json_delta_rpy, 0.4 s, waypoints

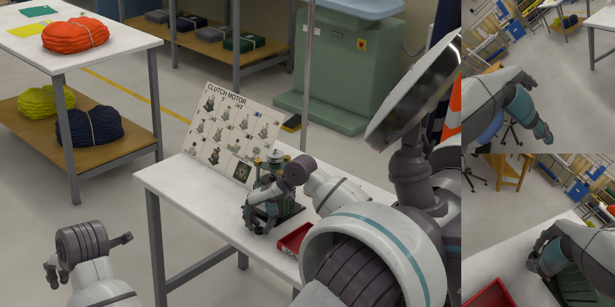R 731 -262 785, -1 0 -100, 90 43 -1, 24, tips 36 36 152, 34 86 155, 7 75 152. L 635 436 1001, 0 0 -100, -100 0 0, 119, tips 21 13 152, 30 -130 154, 6 -130 154. Base. Camera -319 856 1924, 63 -60 -49, -69 -73 0

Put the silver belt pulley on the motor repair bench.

{"right": {"position": {"x": 0.8, "y": -0.4, "z": 81.2}, "rotation": {"roll": 0.0, "pitch": -0.1, "yaw": -4.7}, "grip": 0.52, "thumb": {"thumb_x": -13.5, "thumb_y": -20.1, "thumb_z": 0.9}, "index": {"index_x": 0.0, "index_y": 16.0, "index_z": 0.1}, "middle": {"middle_x": 1.8, "middle_y": 24.3, "middle_z": 2.8}}, "left": {"position": {"x": 0.1, "y": -0.1, "z": -0.1}}, "base": {"forward": 0.0, "left": 0.1, "turn_left": 0.0}}
